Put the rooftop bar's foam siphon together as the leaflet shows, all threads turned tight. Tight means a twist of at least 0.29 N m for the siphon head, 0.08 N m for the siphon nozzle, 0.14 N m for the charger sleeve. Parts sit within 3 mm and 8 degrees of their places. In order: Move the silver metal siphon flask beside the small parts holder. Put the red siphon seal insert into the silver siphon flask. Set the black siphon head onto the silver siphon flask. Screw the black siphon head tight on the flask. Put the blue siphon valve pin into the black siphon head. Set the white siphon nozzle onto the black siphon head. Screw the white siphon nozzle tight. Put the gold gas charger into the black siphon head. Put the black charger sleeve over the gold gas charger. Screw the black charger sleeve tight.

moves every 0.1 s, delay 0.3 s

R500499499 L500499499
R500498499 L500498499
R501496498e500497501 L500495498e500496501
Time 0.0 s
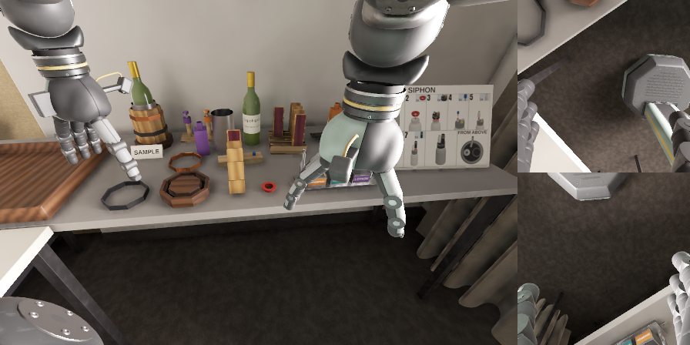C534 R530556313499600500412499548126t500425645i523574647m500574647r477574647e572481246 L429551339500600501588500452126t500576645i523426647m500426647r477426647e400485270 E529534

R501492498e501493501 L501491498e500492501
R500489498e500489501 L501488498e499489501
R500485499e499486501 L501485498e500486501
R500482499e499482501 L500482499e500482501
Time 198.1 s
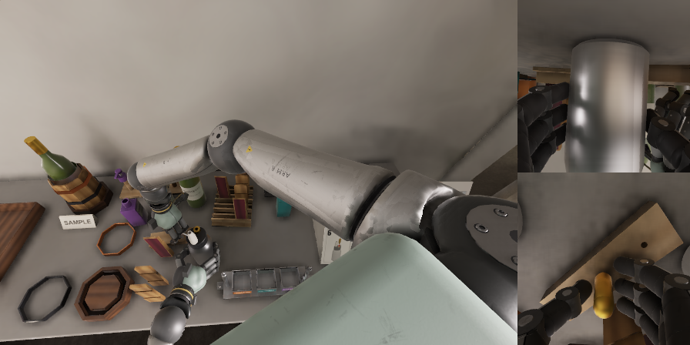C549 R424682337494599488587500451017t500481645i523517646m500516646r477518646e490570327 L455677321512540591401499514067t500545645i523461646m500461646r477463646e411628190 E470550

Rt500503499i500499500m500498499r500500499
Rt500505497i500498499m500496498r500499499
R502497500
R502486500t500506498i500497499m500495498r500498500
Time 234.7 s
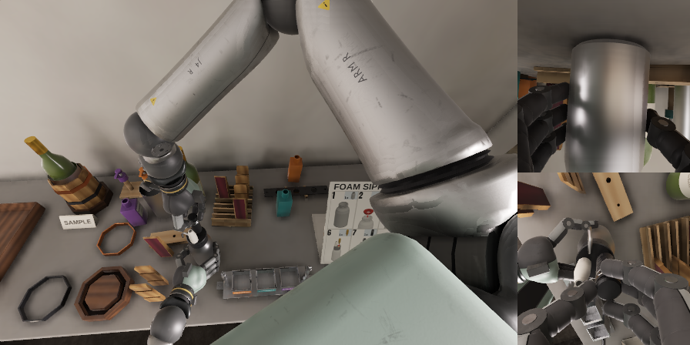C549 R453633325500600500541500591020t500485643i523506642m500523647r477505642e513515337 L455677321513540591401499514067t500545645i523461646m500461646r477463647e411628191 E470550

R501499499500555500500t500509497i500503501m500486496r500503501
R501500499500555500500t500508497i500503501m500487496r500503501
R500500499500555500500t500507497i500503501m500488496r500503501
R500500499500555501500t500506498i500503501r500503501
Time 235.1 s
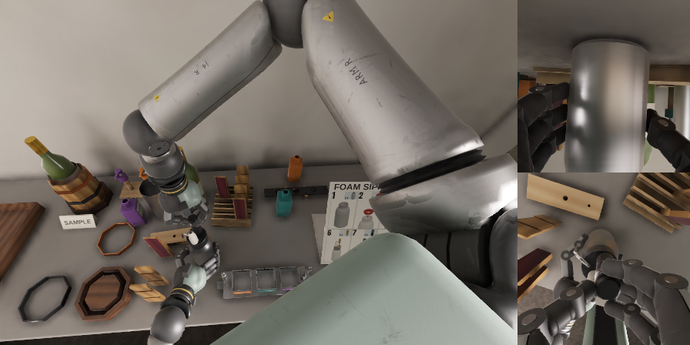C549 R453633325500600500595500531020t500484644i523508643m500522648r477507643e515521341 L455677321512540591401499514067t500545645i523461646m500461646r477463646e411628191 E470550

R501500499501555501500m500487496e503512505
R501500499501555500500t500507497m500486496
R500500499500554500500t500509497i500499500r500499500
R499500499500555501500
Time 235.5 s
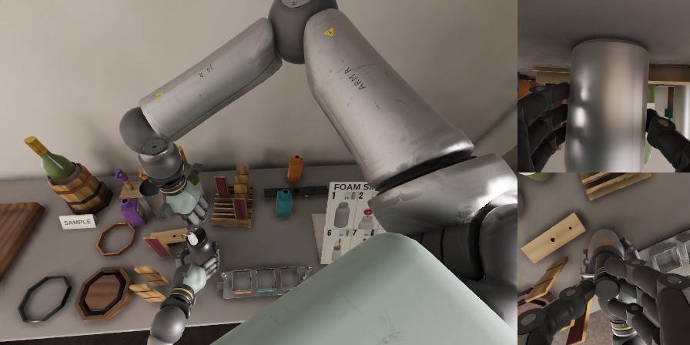C549 R453633325500600500587500450021t500483644i523511644m500521647r477510644e517527343 L455677321512539591401499514067t500545645i523461646m500461646r477463646e411628190 E470550

R500500500500555501500t500510497m500486496e501508502
R500500500500555500500e498499499
R500500499501555500500t500509497
R500500499501555500500m500487496e498499499
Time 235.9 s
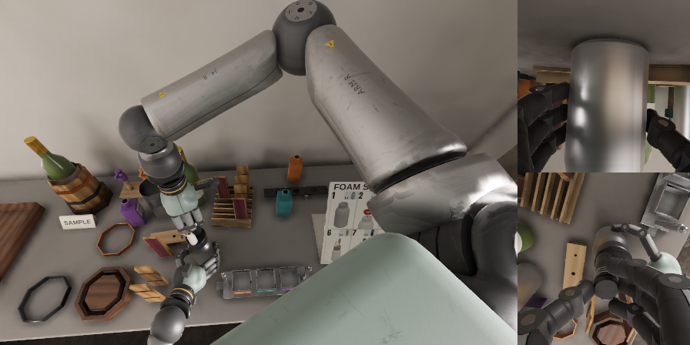C549 R453633325500600500521500402020t500482644i523511644m500521647r477510645e518532345 L455677321513539591401499514067t500545645i523461646m500461646r477463646e411628190 E470550

R500500500500555501500t500508497i500501500m500489497r500501500e499498499
R499500500500555501500t500507498e501503501
R500500500500555500500e500500500
R500500500501555500500i500501501m500488497
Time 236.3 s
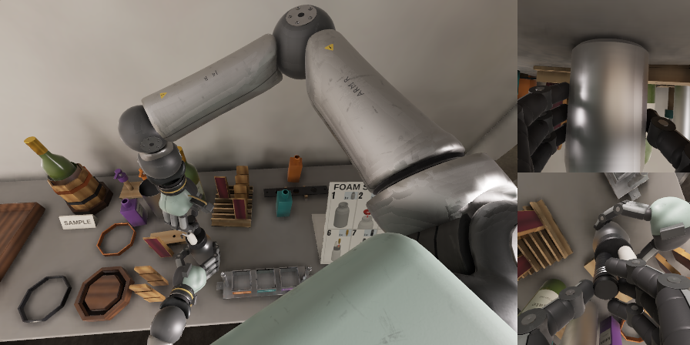C549 R453633325500600500442500419020t500482645i523511644m500521647r477510644e518532345 L455677321513539591401500514067t500545645i523461646m500461646r477463646e411628191 E470550

R500500499501556501500e499498499
R500500500501553501500e501497500
R500500500500546500500
R500500500500537500500t500507498m500491497r500501501
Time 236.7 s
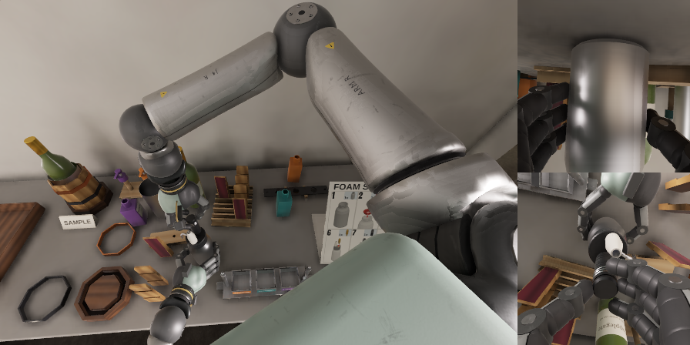C549 R453633325500600500401500489021t500481645i523512645m500520647r477511644e518532345 L455677321513540591401500514067t500545645i523461646m500461646r477463646e410628191 E470550

R500500500500526501500t500506498i500501500
R501500500501515501500t500505498m500493498
Rt500502499i500501500m500498499r500500499
R500500500500499500500t500501500m500501500r500499499
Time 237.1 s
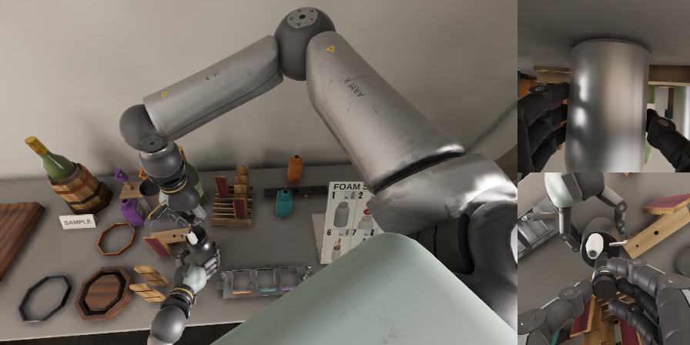C549 R453633325500600500414500550021t500481645i523512645m500520647r477511645e519535346 L455677321513540591401500514067t500545645i523461646m500461646r477463646e411628191 E470550

R500500500500491500500t500499500r500500499e498494498
R500500500500483500500i500501500m500501500r500501500
R501499499500469500500t500499500m500501500r500502500
R502499499500457500500t500498499i500503500m500503500r500504500
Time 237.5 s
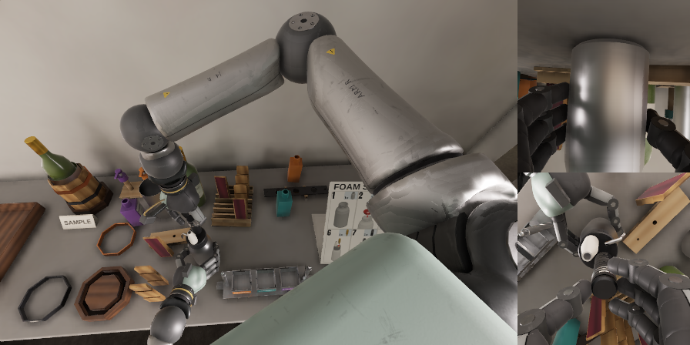C549 R453633325500600500417500556023t500480645i523513645m500521647r477511645e519534346 L455677321513540591401500514067t500545645i523461646m500461646r477463646e411628191 E470550

R501499499500450500500t500494499i500509500m500506499r500509501e497488496
R501499500500448500500t500492499i500511501r500512502
R501499500499446500500t500494500
R501499500499446499500t500498500i500506501m500501500r500507501e495487494
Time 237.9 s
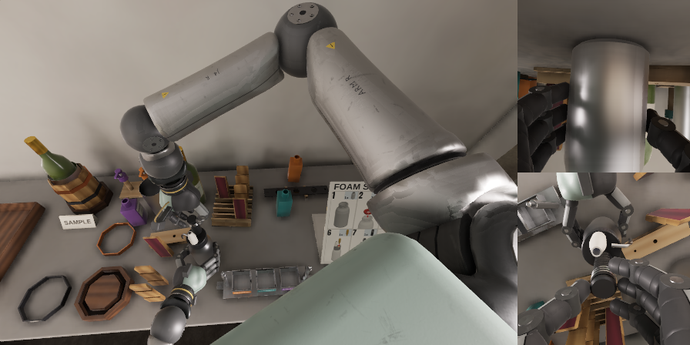C549 R453633325500600500400500507027t500477645i523515645m500522647r477514644e518530345 L455677321512540591401499514067t500545645i523461646m500461646r477463646e411628191 E470550

R501499500500446500500
R500499500500446500500
R500499500500446500500e494487493
R500500500500446500500
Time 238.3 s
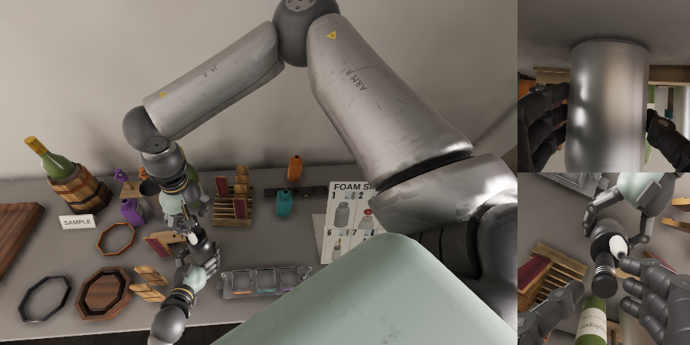C549 R453633325500600500426500432037t500472645i523525646m500527647r477524646e517524342 L455677321512540591401499514067t500545645i523461646m500461646r477463646e411628190 E470550

R500499499500447500500e494486492
R500499499499446500500
R500499499499446500500
R500499499500447500500e492487490
